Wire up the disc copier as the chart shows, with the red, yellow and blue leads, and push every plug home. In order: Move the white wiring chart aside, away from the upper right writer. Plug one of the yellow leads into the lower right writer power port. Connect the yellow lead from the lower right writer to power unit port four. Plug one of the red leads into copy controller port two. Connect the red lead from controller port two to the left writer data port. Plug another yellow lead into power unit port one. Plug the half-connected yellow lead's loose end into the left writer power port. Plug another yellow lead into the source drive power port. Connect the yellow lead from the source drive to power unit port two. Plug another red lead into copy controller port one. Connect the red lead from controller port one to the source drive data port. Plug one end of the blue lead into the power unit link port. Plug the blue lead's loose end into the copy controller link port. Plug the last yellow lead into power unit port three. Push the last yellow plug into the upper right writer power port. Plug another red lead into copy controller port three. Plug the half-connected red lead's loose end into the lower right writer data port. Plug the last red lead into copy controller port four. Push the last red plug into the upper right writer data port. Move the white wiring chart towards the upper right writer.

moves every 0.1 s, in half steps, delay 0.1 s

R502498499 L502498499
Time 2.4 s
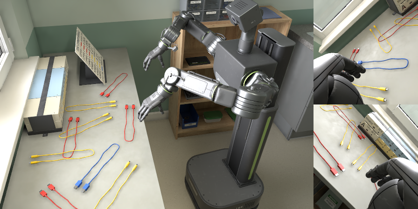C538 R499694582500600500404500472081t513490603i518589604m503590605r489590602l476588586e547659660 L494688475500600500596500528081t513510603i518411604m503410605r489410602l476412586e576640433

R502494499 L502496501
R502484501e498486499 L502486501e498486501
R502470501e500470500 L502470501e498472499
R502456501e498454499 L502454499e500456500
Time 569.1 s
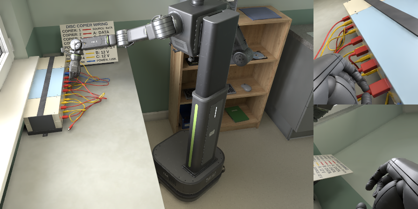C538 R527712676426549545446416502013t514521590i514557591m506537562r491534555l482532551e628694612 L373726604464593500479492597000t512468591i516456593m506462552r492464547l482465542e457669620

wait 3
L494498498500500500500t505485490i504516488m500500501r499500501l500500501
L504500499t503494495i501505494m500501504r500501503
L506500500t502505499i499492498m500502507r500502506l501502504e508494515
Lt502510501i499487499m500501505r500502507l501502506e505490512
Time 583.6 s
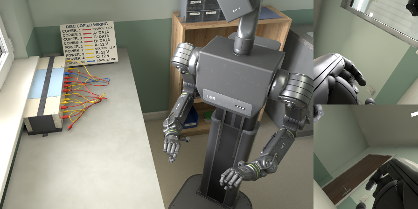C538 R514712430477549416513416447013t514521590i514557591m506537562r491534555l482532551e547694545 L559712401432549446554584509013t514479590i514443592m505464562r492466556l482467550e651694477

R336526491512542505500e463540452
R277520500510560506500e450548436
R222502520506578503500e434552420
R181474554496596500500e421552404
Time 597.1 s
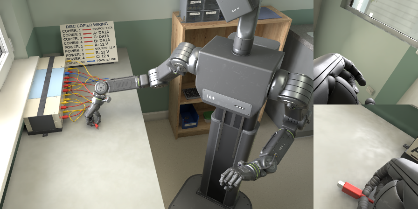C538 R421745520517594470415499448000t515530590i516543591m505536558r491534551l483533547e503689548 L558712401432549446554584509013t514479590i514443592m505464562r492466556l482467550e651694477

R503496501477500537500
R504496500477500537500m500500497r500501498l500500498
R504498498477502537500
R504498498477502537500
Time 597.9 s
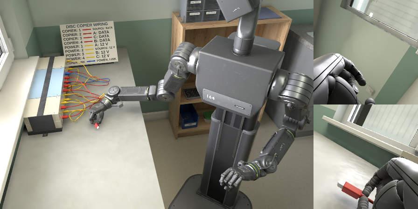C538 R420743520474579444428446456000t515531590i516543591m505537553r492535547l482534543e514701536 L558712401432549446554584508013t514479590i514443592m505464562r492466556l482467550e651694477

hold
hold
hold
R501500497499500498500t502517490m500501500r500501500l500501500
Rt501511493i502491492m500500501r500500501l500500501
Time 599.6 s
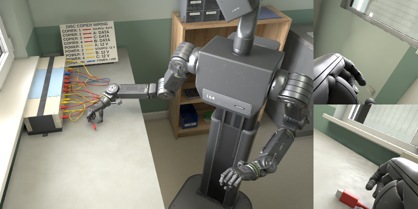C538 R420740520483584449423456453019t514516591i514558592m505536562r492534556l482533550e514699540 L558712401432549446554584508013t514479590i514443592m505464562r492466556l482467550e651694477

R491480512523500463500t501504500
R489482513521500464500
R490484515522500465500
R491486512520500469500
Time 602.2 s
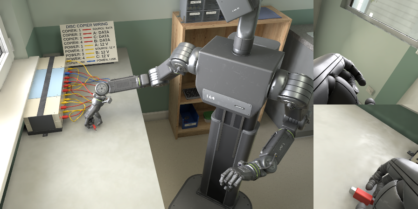C538 R422744516518594471416500445013t515521591i514558592m505536562r492534556l482533550e504689549 L558712401432549446554584508013t514479590i514443592m505464562r492466556l482467550e651694477

R491498491
R488498491
R485498490
R485498490
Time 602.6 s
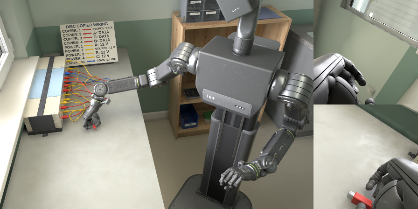C538 R420744515519594471416500445013t515521591i514558592m505536562r492534556l482533550e502689548 L558712401432549446554584508013t514479590i514443592m505464562r492466556l482467550e651694477

R488498491
R491498491
R493496492
R495492496
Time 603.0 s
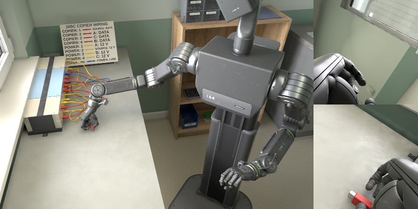C538 R417744513519594471416500445013t515521591i514558592m505536562r492534556l482533550e500689546 L558712401432549446554584509013t514479590i514443592m505464562r492466556l482467550e651694477

R497484504
R498474513
R498464526
R497460536
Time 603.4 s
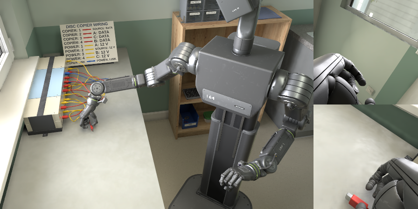C538 R416741515518594471416500445013t515521591i514558592m505536562r492534556l482533550e499688547 L558712401432549446554584509013t514479590i514443592m505464562r492466556l482467550e651694477

R495464541
R493472538
R495482525
hold
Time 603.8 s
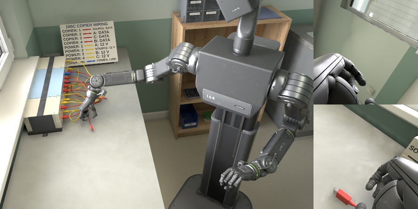C538 R415735522518594471416500445013t515521591i514558592m505536562r492534556l482533550e499685550 L558712401432549446554584508013t514479590i514443592m505464562r492466556l482467550e651694477

hold
hold
R501506493497504504500
R502514487496510509500
R504522482492516515500
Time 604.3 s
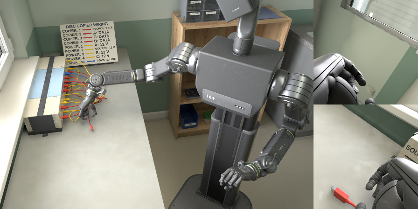C538 R415735522518594471416499446013t515521591i514558592m505536562r492534556l482533550e499684550 L558712401432549446554584509013t514479590i514443592m505464562r492466556l482467550e651694477

R504524482492518518500
R503524485489516517500
R503524489491514514500
R502526492494510510500
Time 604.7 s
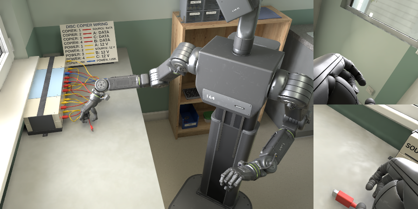C538 R415739519505593465412488455013t515521591i514558592m505536562r492534556l482533550e505690548 L558712401432549446554584509013t514479590i514443592m505464562r492466556l482467550e651694477

R503526496
R502522499
R502516499t500501500i501497500
R502510499t500503500i501495500
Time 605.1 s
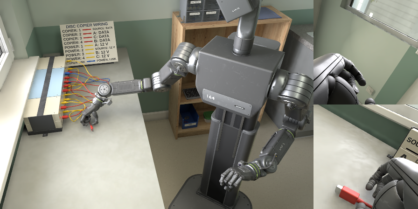C538 R415744518500593462410483459013t515521591i514558592m505536562r492534556l482533550e507693545 L558712401432549446554584508013t514479590i514443592m505464562r492466556l482467550e651694477

R502506499t500503500
Rt500503500i500495500
Rt500503500i500495500
Ri500495500
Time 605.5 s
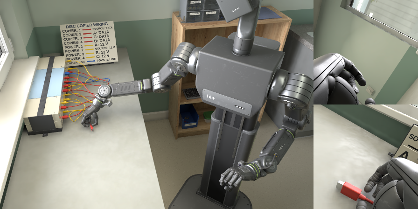C538 R415745518500593462410483459008t515524591i515552592m505536562r492534556l482533550e507694544 L558712401432549446554584508013t514479590i514443592m505464562r492466556l482467550e651694477

Rt500503500i501495500
Rt500503500i501495500
Ri501495500
Rt500504499i500496499
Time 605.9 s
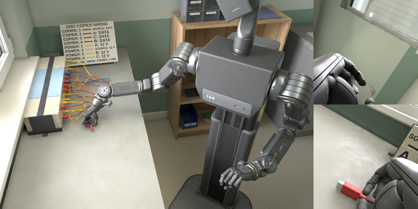C538 R415745518500593462410483459001t515528591i516546592m505536562r492534556l482533550e507694544 L558712401432549446554584508013t514479590i514443592m505464562r492466556l482467550e651694477

Rt500500499i500499499
Rt500507496i501493496m500500499r500500499l500500499
R501498497t502514492i503487491m500500497r500500497l501500498
R501492497t503518489i504484488
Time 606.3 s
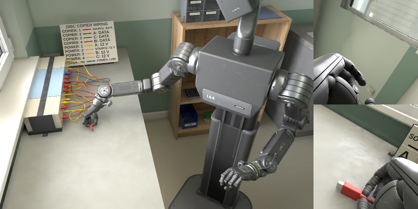C538 R415745518500593462410483459000t515529590i516544592m505536562r492534555l482533550e507694544 L558712401432549446554584508013t514479590i514443592m505464562r492466556l482467550e651694477

R501484497m500500497l501500498
R502476499t502517490m500500497r500500498l500500498
R502470499r500500498
R500464500m500500497r500500498l500500498
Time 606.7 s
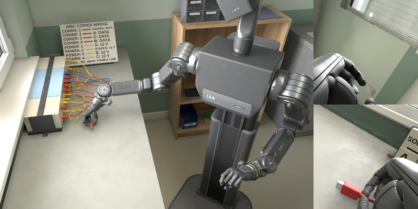C538 R415743518500593462410483459000t515530590i516543591m506536558r492534552l483533547e507693545 L558712401432549446554584508013t514479590i514443592m505464562r492466556l482467550e651694477

R499462498t502517490r500500498
R502472499
Rm500500498r500500498l500501498
hold
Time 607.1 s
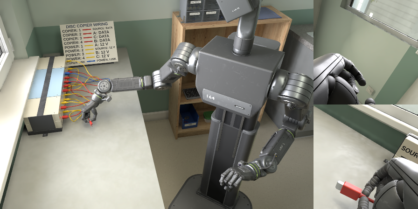C538 R415737518500593462410483459000t515531590i516543591m506536555r492534550l482533545e508692547 L558712401432549446554584508013t514479590i514443592m505464562r492466556l482467550e651694477

hold
R513492502504498495500m500501499r500501499l500501499
R527484508508496489500
R553482519512494480500
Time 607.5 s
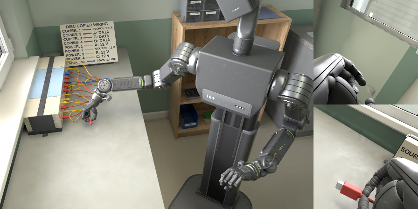C538 R416737519501593463410484459000t515531590i516543591m506537554r492534548l482534544e509691548 L558712401432549446554584509013t514479590i514443592m505464562r492466556l482467550e651694477

R573488526514492475500
R584496530516490471500r499501499
R587500530518488470500
R588504532518488470500
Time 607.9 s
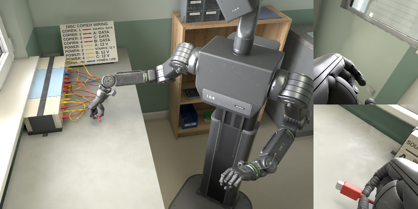C538 R427734523515595471411500454000t515531590i516543591m506537553r492535548l482535543e514686555 L558712401432549446554584508013t514479590i514443592m505464562r492466556l482467550e651694477

R588508532518490470500
R588510532517490468500
R589512529517490468500
R587516530517490468500
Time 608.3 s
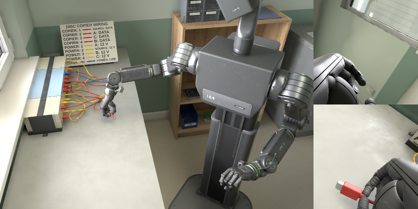C538 R444736530534593483416522450000t515531590i516543591m506537553r491535547l482535543e520681561 L558712401432549446554584508013t514479590i514443592m505464562r492466556l482467550e651694477

R587520530518490470500
R584526530518490470500
R579530528518490470500e505464522
R558530519514492475500e493464520
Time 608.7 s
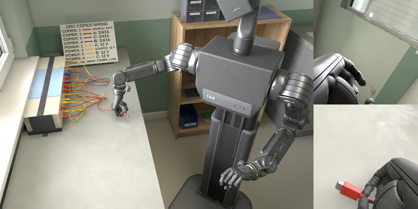C538 R460739536551586496425542449000t515531590i516543591m506537553r491535547l482535543e525676565 L558712401432549446554584508013t514479590i514443592m505464562r492466556l482467550e651694477

R535524511509494484500r500501500e485472515
R515514503t501511493i502491493m500500502r500500501l500500501
Rt500500499i500504499m500499506r500499503l501498502
Rt499492501i498513500m500499505r500498506l500499504
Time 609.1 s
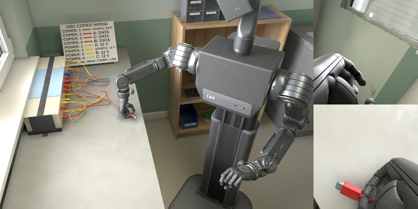C538 R468744539561579504433554449000t515531590i516543591m506537553r491536548l482535543e523671568 L558712401432549446554584508013t514479590i514443592m505464562r492466556l482467550e651694477

Rt500490502i498514501m500499506r500499504l500499503
Rt500491501i498514501m500500505
Rt500496500i498512502r500500502l500500501
Rt500500499i498511502l500500501
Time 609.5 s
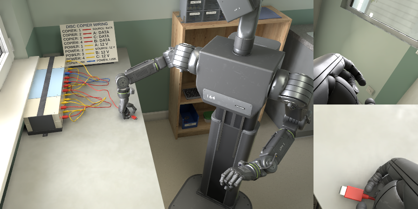C538 R469743539561579504433554449010t514522591i515552590m506536561r491534552l482533547e523671568 L559712401432549446554584508013t514479590i514443592m505464562r492466556l482467550e651694477

Ri498510503l501500501
Ri498510503r500500502l501500501
Ri498510503l500500501
R499504498i498511503l500500501
Rl500500501
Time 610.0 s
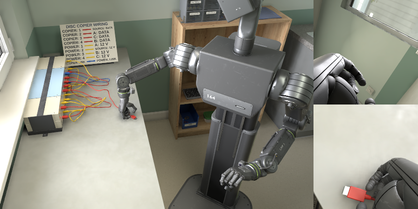C538 R469743539560580504433553449012t514522590i515556590m506536563r491534555l482533549e524671568 L559712401432549446554584508013t514479590i514443592m505464562r492466556l482467550e651694477

R499502498
R499498498500500500500i498510503
R498492496491500509500
R499488498482500521500
R496482502476500531500i499503500
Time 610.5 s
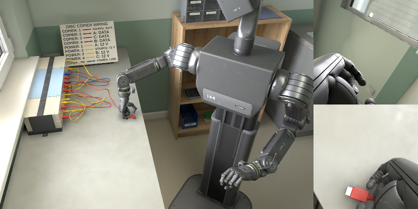C538 R469742539559581502432551448015t514522590i513562593m506536563r491534556l482533549e525671568 L558712401432549446554584508013t514479590i514443592m505464562r492466556l482467550e651694477

R498476508475500534500i501494499
R493474513475500534500i501492498e559524482
R490476515475500534500
R488480516473500535500i501497499
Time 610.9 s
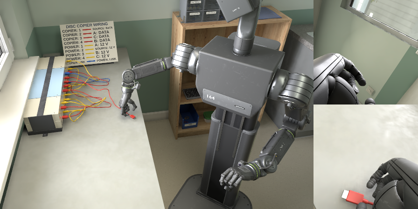C538 R467739540542590489424528441015t514522590i514561593m506536563r491534556l482533549e536673566 L558712401432549446554584508013t514479590i514443592m505464562r492466556l482467550e651694477

R488482516475500534500
R492488511483500523500i500499500
hold
hold
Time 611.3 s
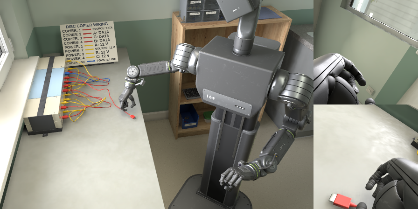C538 R464736543523594475421503439013t514522590i514558592m506536563r491534556l482533549e542678562 L558712401432549446554584508013t514479590i514443592m505464562r492466556l482467550e651694477

hold
R502512492498492501500i500499500
R502524487498484501500
R503534485498476501500
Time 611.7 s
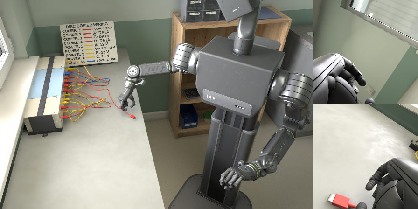C538 R464736542522594474422501438012t514522590i514557592m506536563r491534556l482533549e542678562 L558712401432549446554584508013t514479590i514443592m505464562r492466556l482467550e651694477

R502536487498476501500
R502532492498484501500
R501528497
R501522497
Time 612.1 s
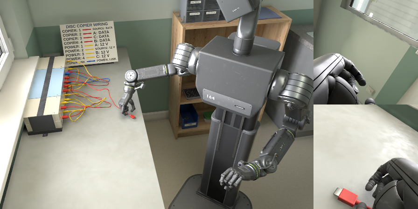C538 R465743541525594475431500428012t514522590i514556592m506536563r491534556l482533549e538681561 L558712401432549446554584508013t514479590i514443592m505464562r492466556l482467550e651694477

R501516497t500502500i500497500
R501510497t500505500i500495500
R499506498i500495500
Ri501495500
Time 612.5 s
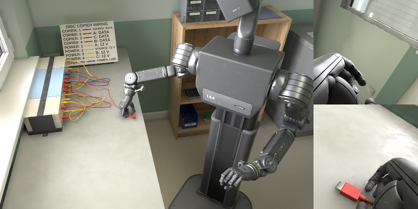C538 R465746541525594476431499428009t514524590i515554592m506536563r491534556l482533549e537683560 L558712401432549446554584508013t514479590i514443592m505464562r492466556l482467550e651694477

Ri501495500
Rt500501500i501495500
Rt500502500i500495500
Rt500503501i500495500
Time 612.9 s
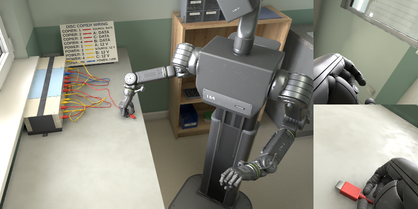C538 R465746541525594476431500428003t515527590i516548592m506536563r491534556l482533549e537683560 L558712401432549446554584508013t514479590i514443592m505464562r492466556l482467550e651694477

Rt500504501i500496500
Rt500501500i500499500
Rt500506497i501493496m500500499r500500499
Rt501513493i503487491m500500497r500500497l501500498
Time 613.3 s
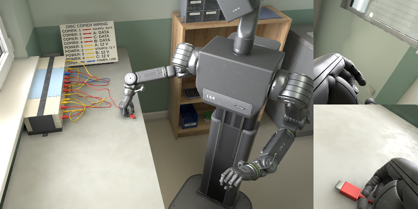C538 R465746541525594476431500428000t515529591i516544592m506536563r491534556l482533549e537683560 L558712401432549446554584508013t514479590i514443592m505464562r492466556l482467550e651694477

R501500497t502515492i504486490
R501494497t502513493i503488491m500500497
R501486497t501509496i502491495m500500497r500500498l500500498
R501476497t501508496i502492495r500500498
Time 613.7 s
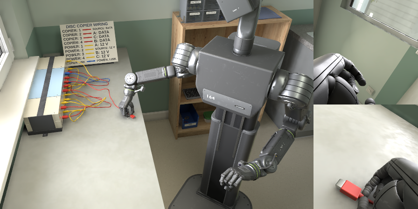C538 R465746540525594476431500428000t515530590i516543591m506537560r492534553l482533548e537683560 L558712401432549446554584508013t514479590i514443592m505464562r492466556l482467550e651694477

R502470499m500500497r500500498l500500498
R502464499r500500498l500501498
R502464499
R501474497m500500498r500500498l500501498
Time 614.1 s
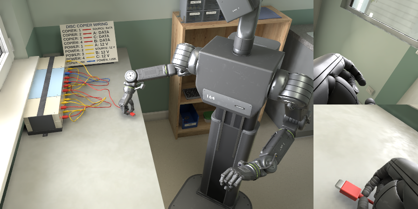C538 R465741541525594476431500428000t515530590i516543592m506537556r492533551l482534545e538681561 L558712401432549446554584508013t514479590i514443592m505464562r492466556l482467550e651694477

R501486497
hold
Rm500501498r500501499l500501499
hold
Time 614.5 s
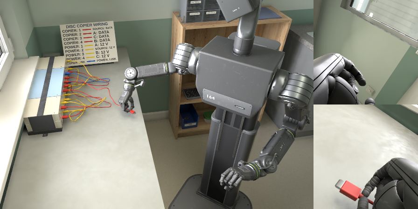C538 R465738540525594476431500428000t515530590i516543592m506537554r492534549l482535543e539679562 L558712401432549446554584508013t514479590i514443592m505464562r492466556l482467550e651694477

hold
R501500497
R501500493r500501499 B499499499
R501500490500498500500 B499498498
R502500487 B498497498
R503500485 B498496497
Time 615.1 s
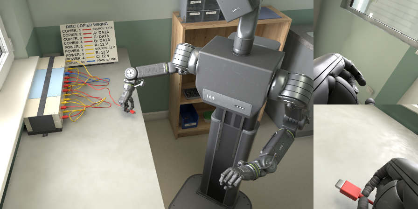C538 R465738540525594476431499428000t515530590i516543592m506538553r492535547l482535543e539679562 L558712402432549446554584508013t514479590i514443592m505464562r492466556l482467550e651694477

R503498480500498500500 B497495496
R504498477 B497494496
R503498473500498500500 B497493496
R506500469500498500500 B496492495
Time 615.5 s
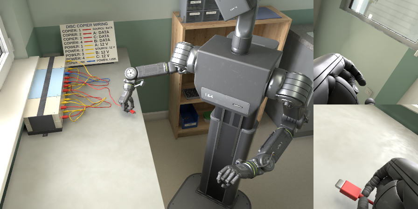C538 R465738541525594476431500427000t515530590i516543592m506538553r492535547l482535543e539680565 L556712404431549447554584508013t514479590i514443592m505464562r492466556l482467550e650694479

R506500467500496500500 B495492494
R506500467 B495491493
R507498464500496500500 B495491493
R506498459 B495490492
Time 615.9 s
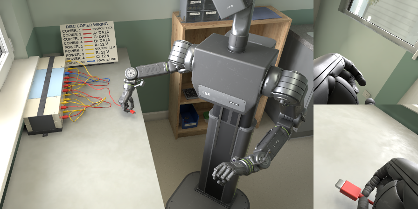C538 R465738541525594476431500427000t515530590i516543592m506538553r492535547l482535543e539681568 L553712408430549448554584507013t514479590i514443592m505464562r492466556l482467550e648694481

R509498455500496500500 B494489492
R507498454500496500500 B494488492
R507500454500496500500 B494488491
R507500451500496500500 B493488490
